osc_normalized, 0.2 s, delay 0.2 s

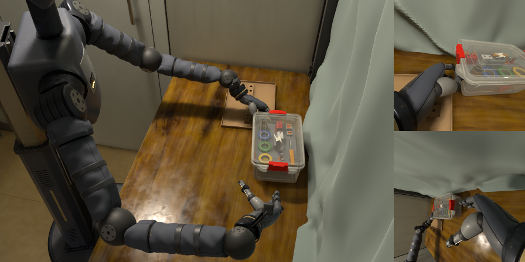R 558 -406 221, 4 99 -15, 84 -11 -53, 96, tips 15 -12 123, 21 104 125, 4 106 125, -13 107 122, -28 104 102. L 680 -1 36, -7 -70 -71, -100 10 0, 0, tips 33 -78 95, 28 -110 122, 5 -41 64, -10 -37 59, -22 -37 55. Base. Camera 318 -1022 1123, 8 69 -72, 99 -16 -4

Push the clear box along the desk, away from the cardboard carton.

[0.000, 0.000, 0.000, 0.000, 0.000, 0.000, -1.00, 0.000, 0.000, 0.000, 0.000, 0.000, 0.000, 0.000, 0.000, 0.000, 0.000, 0.000, 0.000, 0.000, 0.000, 0.000, -0.038, -0.108, 0.002, 0.000, 0.000, 0.000, 1.00, 0.000, 0.000, 0.000, 0.000, -0.008, -0.007, 0.000, 0.000, 0.000, 0.000, 0.000, 0.000, 0.000, 0.000, 0.000, 0.000, 0.000, 0.000]
